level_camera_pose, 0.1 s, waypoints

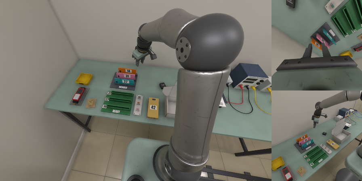R 26 458 556, -10 97 22, -75 7 -66, 33. Camera 709, 0 81 59, 100 0 0
R507614389490597522425507434033

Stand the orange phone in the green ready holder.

R505619395480596521407489464033
